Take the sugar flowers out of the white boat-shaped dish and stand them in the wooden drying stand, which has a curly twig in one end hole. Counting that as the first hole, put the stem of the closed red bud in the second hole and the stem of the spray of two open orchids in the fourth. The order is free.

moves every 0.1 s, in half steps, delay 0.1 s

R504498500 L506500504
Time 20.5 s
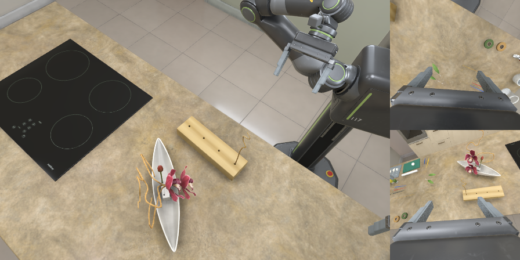C558 R576644381464573442427516566110e558639465 L623662279500600500594500466110e673632327

R504494500e494498494 L508496504e498502498
R504484500e494488494 L508488504e498484502
R506470502e494474494 L508472506e498474500
R506458502e500462498 L506460506e498472494
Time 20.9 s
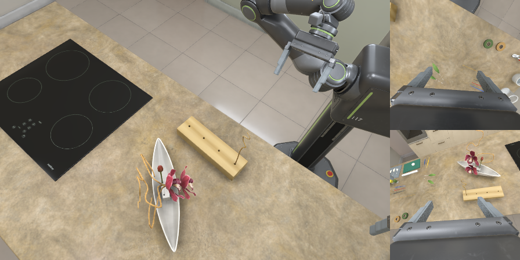C558 R575642381464573442427516566110e559637465 L623660279500600500594500466110e673631327

R506448502e514448511 L506452504e501476488
R506444500e519442515 L508448504e500470490
R506448500e508450504 L508452504e500460498
R504454500e490462492 L506458504e498462500
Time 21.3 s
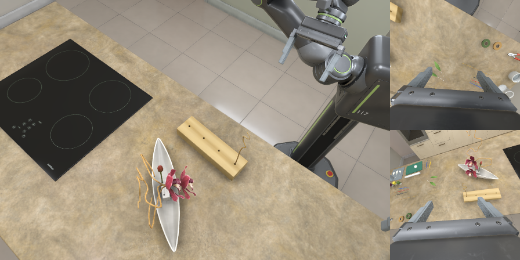C558 R576631381464573442427516566110e562626468 L624649279500600500594500466110e674623326

R502456500e488462489 L504460504e498462498
R502454500e494458494 L504456502e500460500
R504454502e496458496 L506454504e500460500
R506454502e496458496 L508454504e500460500
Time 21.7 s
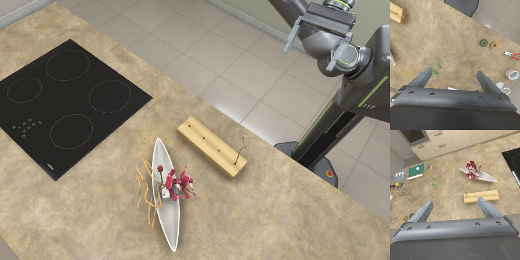C558 R575621381464573442427516566110e562616468 L623639279500600500594500466110e674613326

R506452502e496458496 L508456504e500460500
R506454500e490462492 L506458504e498462498
R504464500e473472477 L506466504e498460500
R502476500e461488466 L506478504e498458508
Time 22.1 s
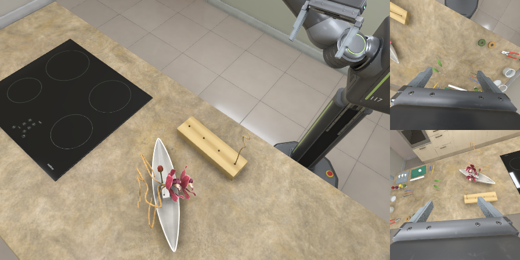C558 R576611381464573442427516566110e562606468 L624629279500600500594500466110e674603326

R502488500e477498477 L504490504e498478506
Re494500494 Le498500500
hold
hold
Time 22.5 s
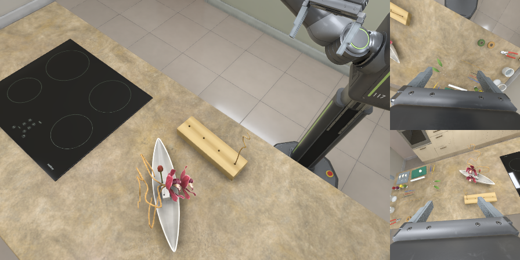C558 R575609381464573442427516566110e558604465 L623627279500600500594500466110e673597327

hold
hold
R502498498
R500494492498500494500
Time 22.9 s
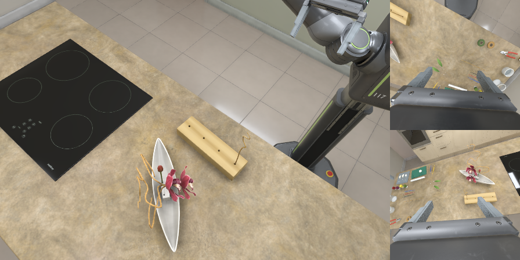C558 R576609381464573442427516566110e559604465 L623627279500600500594500466110e673597327

R499488486497502488500 L508502504
R493486478495504480500
R485484469493506474500
R476482459493506468500
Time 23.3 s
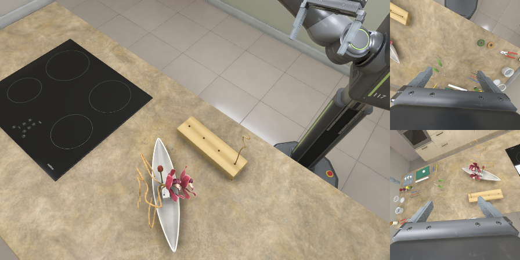C558 R574607377472575440431527567110e556604462 L623627279500600500594500466110e673598326

R466482450492510462500
R456486446492514456500
R443494441492518450500
R427504439492524446500
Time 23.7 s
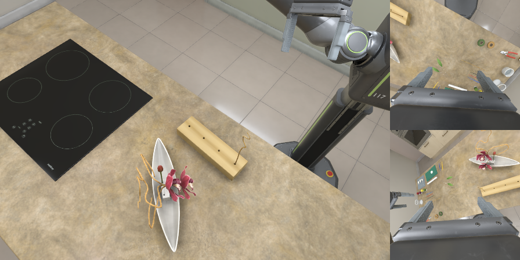C558 R564604365491578438450550570110e551606455 L623627279500600500594500466110e673598327

R409518438492530444500
R395536441495534442500
R382558447497538440500
R374582458499544440500
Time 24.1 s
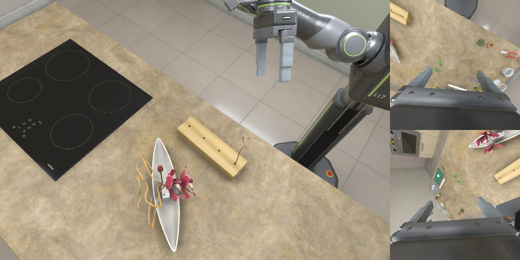C558 R542611351512574434494567574110e544615444 L623627279500600500594500466110e673598327

R369604474503548440500
R368622492505550442500
R372642508508552446500
R381656527510554450500
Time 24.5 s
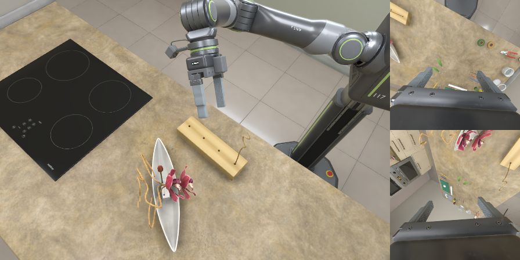C558 R511636346520568430550555567110e539629439 L623627279500600500594500466110e673598327

R396662545512552454500
R411660562514550461500
R427654571514548465500
R444642578515544469500
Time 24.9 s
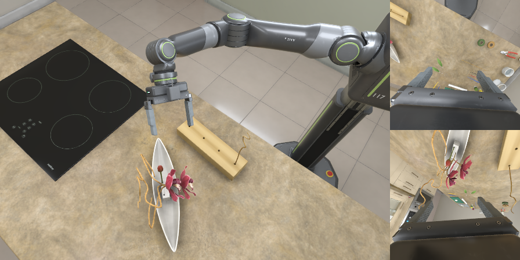C558 R488672356516569429587525543110e538644438 L623627279500600500594500466110e673597327

R461624576515538475500
R473602569513532481500
R483580559509526486500
R492556546506518490500
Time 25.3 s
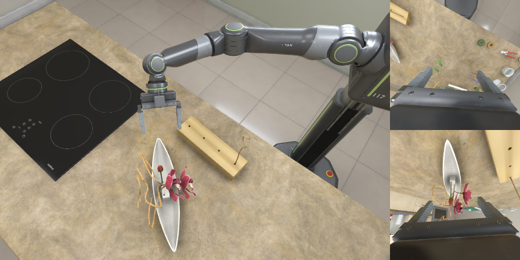C558 R478698372510573432598504519110e540655440 L623627279500600500594500466110e673597327

R499530528504510494500
R503508512
R506498504
hold
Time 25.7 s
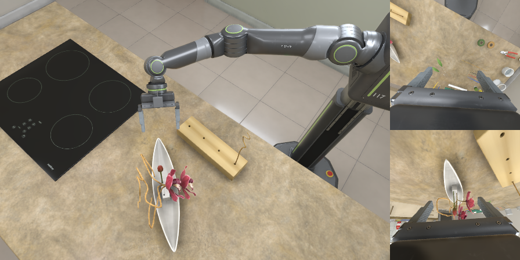C558 R477705376508574433599500512110e541658442 L623627279500600500594500466110e674598327

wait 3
R508494502
R510494502
R510494504
R508494504
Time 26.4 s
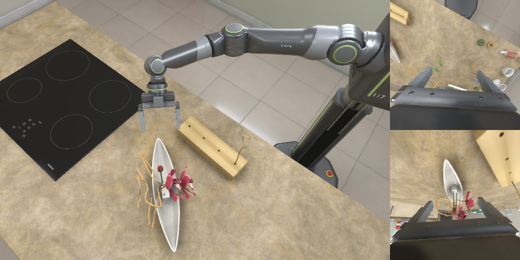C558 R478704376508574433599500513110e541657442 L623627279500600500594500466110e673598327

hold
hold
R509508488498506500460
R511520470494512500460
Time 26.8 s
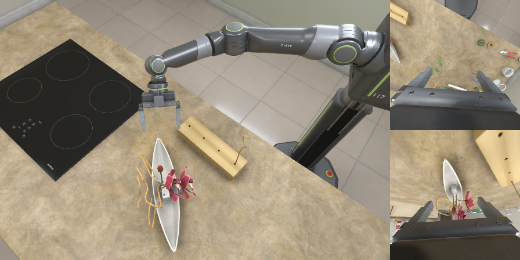C558 R478704377508574433599500512110e541657443 L623627279500600500594500466110e673598327

R514532455488518499460
R515540443486524497500
R515544439484526497460
R515540443484524499460
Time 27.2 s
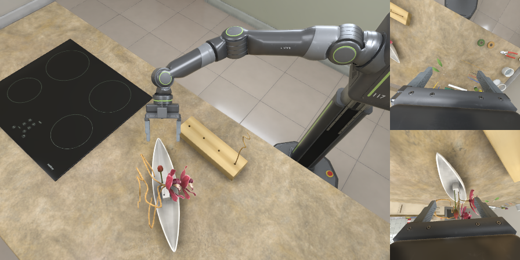C558 R480712367500569428600499499086e543663444 L623627279500600500594500466110e673598327

R512530456488520499460
R509518472494514500460
R507508488496506502473
hold
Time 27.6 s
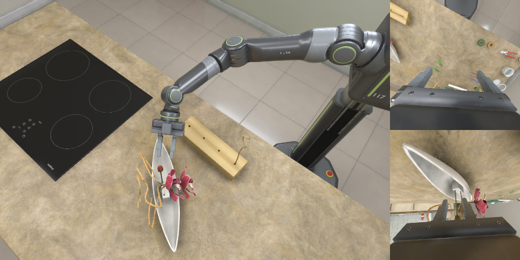C558 R481719356489563423599497484027e545671443 L623627279500600500594500466110e673598327

R504496502500500500500
R504496502
hold
hold
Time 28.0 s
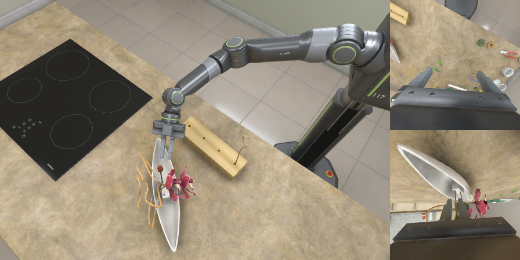C558 R482720356489562422599497484015e545672443 L623627279500600500594500466110e673598327

hold
hold
R502498504
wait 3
R501500484
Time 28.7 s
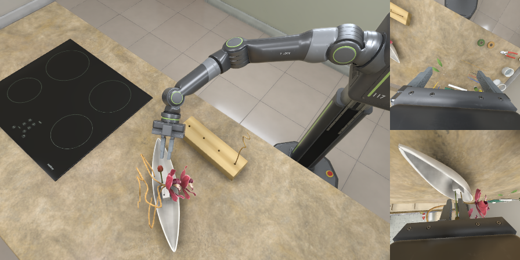C558 R481720356489562422599498484015e545672443 L623627279500600500594500466110e673598327

R497506468500498502500
R498508460
R498508460500498500500
R500506466
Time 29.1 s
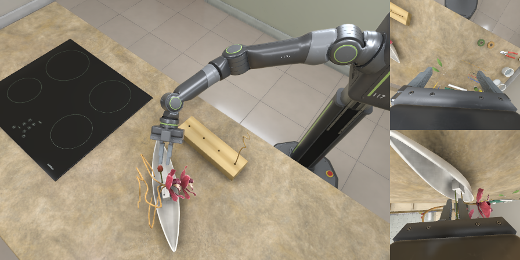C558 R480721350489562422599498485015e545676436 L623627279500600500594500466110e673598327

R501506472
R499504476500500502500
R499504476
R501504476
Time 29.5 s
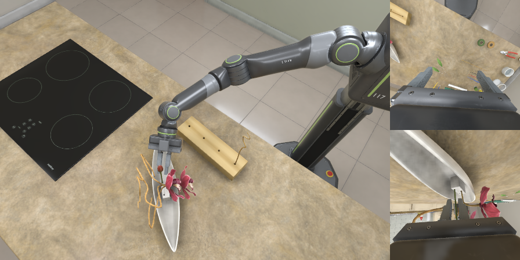C558 R479724343490562422599498485015e546679427 L623627279500600500594500466110e673597327

R503504478
R503500488
hold
hold
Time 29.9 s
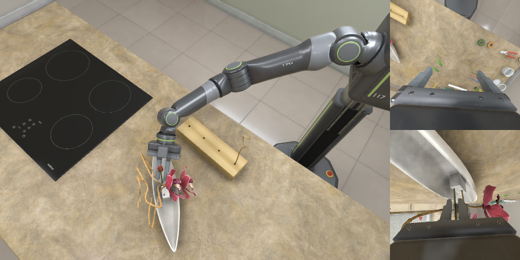C558 R479725338490562422599498486015e546680421 L623627279500600500594500466110e673597327

R504496504500500500497
hold
R504496500
hold
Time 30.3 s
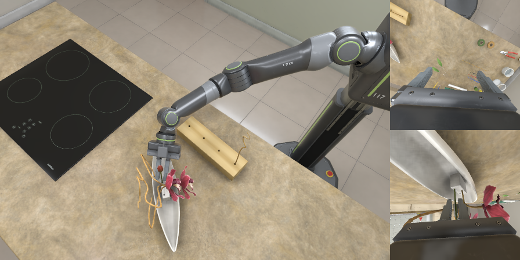C558 R478725338490562422599498486015e546680421 L623627279500600500594500466110e673597327

hold
R504496502500500500497
hold
R506496502500500500497
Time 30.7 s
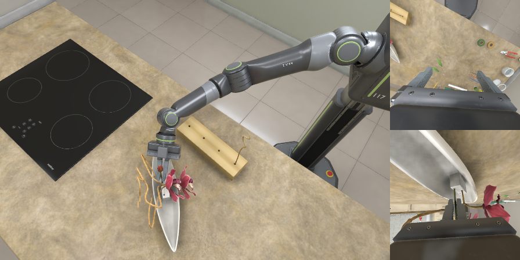C558 R478725338490562422599498486007e546680420 L623627279500600500594500466110e673597327

hold
hold
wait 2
R504482504
R504468504
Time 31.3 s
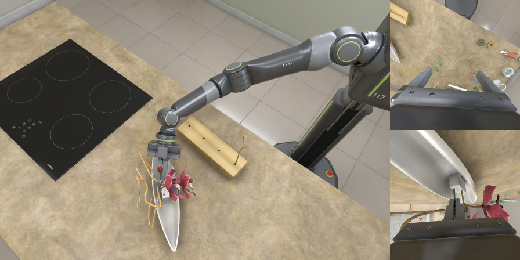C558 R479725338490562422599498486003e546680420 L623627279500600500594500466110e673597327

R504462504
R504462504
R506464504
R504468504
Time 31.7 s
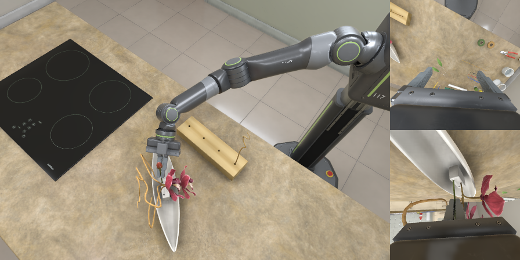C558 R479717338490562422599498486003e544676424 L623627279500600500594500466110e673597327

R504480502
hold
hold
hold
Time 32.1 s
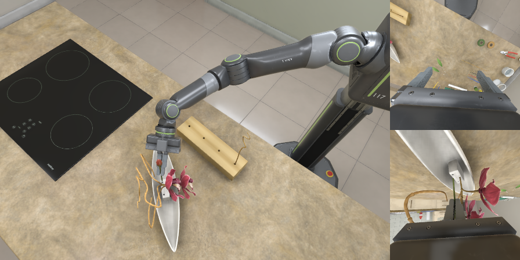C558 R479714338490562422599498486003e544675425 L623627279500600500594500466110e673597327

R507490520
R512482543498500502500
R525474563
R539472572
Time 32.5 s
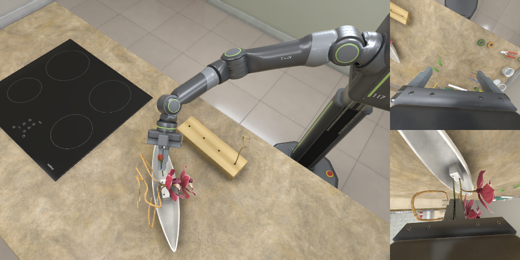C558 R480712344490562422599498486003e544674431 L623627278500600500594500466110e673597327

R549478560502490500500
R556486543502478500500
R565492531502470500500
R571494527502466502500 L508504502
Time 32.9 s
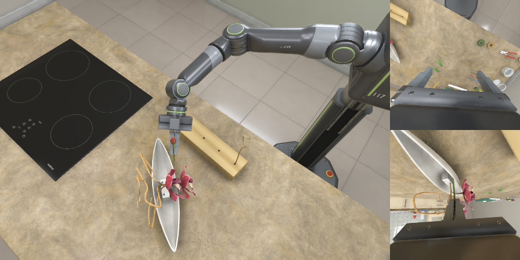C558 R493709356500563422600499499003e544660451 L623627279500600500594500466110e674597327

R581492530502466502500
R587492532504466502500
R591492532504466502500
R591492532502466500500
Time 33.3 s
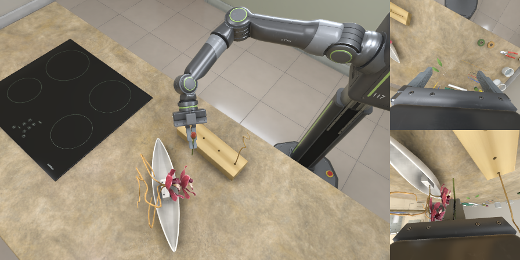C558 R508708362517565426598500522003e545651456 L623627279500600500594500466110e673598326

R591492532502464500500
R585494532504466502500
R565496525504470502500
R543498520502476500500
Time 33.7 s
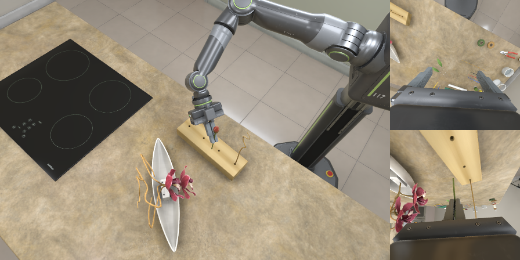C558 R526708368534567434589500546003e545636458 L623627279500600500594500466110e673598326

R533508515500486500500
R529520513
R520524511
R512524507
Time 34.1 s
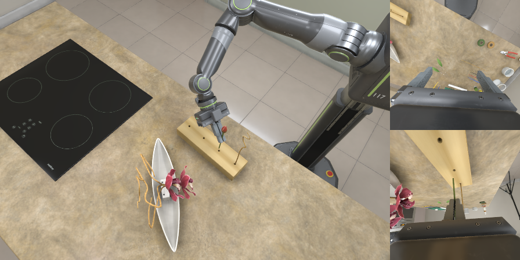C558 R533711370540567437584500554003e545637459 L623627279500600500594500466110e673598327

R506514504
hold
hold
hold
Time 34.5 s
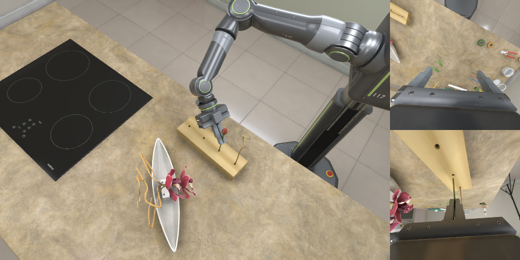C558 R533715370540567437584500554003e546644461 L623627279500600500594500466110e673598326

hold
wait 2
R504494506
hold
hold
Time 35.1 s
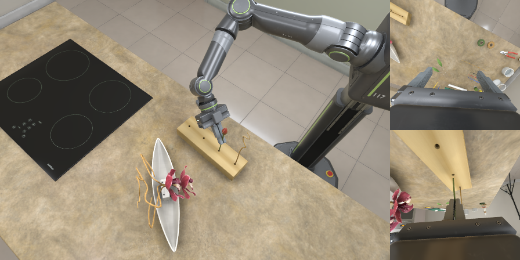C558 R533714370540567437585500553003e546643460 L623627279500600500594500466110e673598326

hold
R504500504
R504504504
R504506506
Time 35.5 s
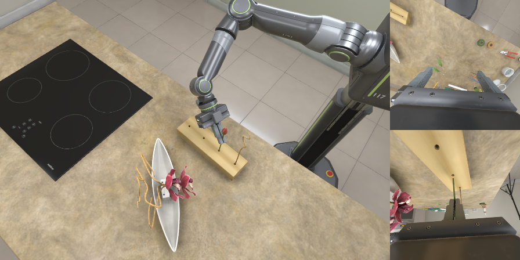C558 R533715370540567437584500554003e546643461 L623627279500600500594500466110e673598326

R504506504
R506506502
R506508502
R504508504
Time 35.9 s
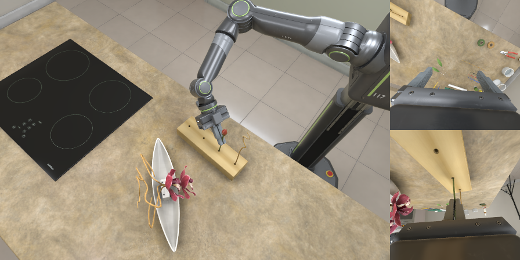C558 R533717370540567437584500554003e546647461 L623627279500600500594500466110e673598326

R502508504
R504506504
R504506502
R504508502
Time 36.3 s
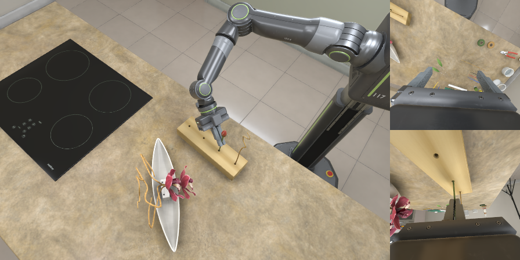C558 R533719371540567437584500554003e547651462 L623627279500600500594500466110e673598326

R504508504
R504508504
R504508502
R504506502
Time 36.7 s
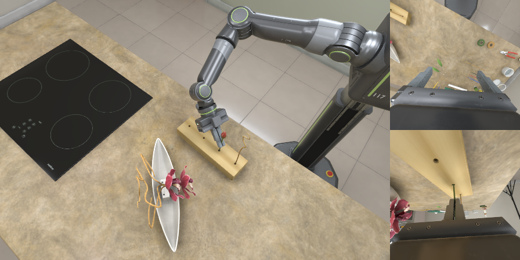C558 R533722371540567437584500553003e548655462 L623627279500600500594500466110e673598326

R502506502
R502508502
R504508502
R504506502
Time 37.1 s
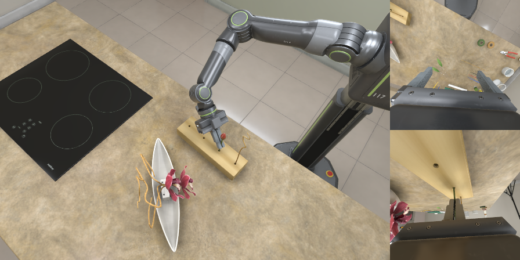C558 R533725371540567437584500554003e549658462 L623627279500600500594500466110e673598326

hold
hold
hold
R502498502500500500512
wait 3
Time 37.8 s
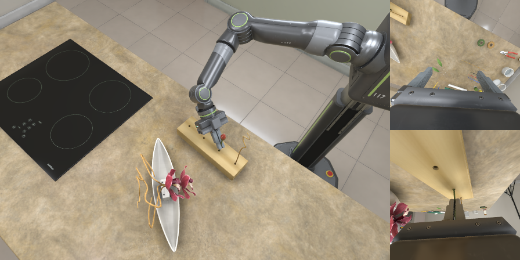C558 R533725371540567437584500554003e549660462 L623627279500600500594500466110e673598326

R504498502
hold
hold
R495492514
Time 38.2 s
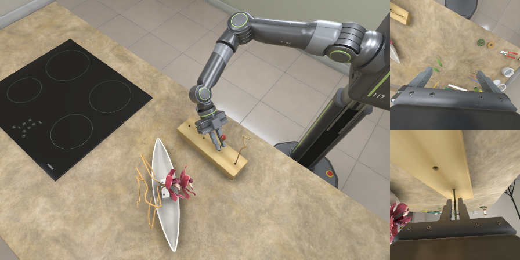C558 R533725371540567437584500554015e549660462 L623627279500600500594500466110e673598326

R483488527
R465486528500504500500
R445486520498508500500
R434490495496518500500
